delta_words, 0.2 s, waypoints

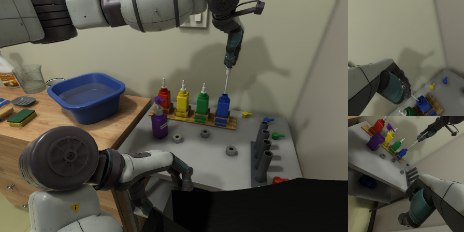R -19 395 248, 35 92 -17, 68 -12 72, 50, tips 22 23 154, 30 93 155, 6 93 154. L 198 237 688, 3 100 3, -45 4 -89, 1, tips 22 -47 153, 30 -69 155, 6 -67 154. Base. Camera 1306, -1 57 82, 100 2 0

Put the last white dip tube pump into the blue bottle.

R right 0 open 1t500500500i500499500m500500500 L right 1 down 13 away 1 tipaway 1 tipright 1 close 1t501494498i500505498m500502499 B500500500
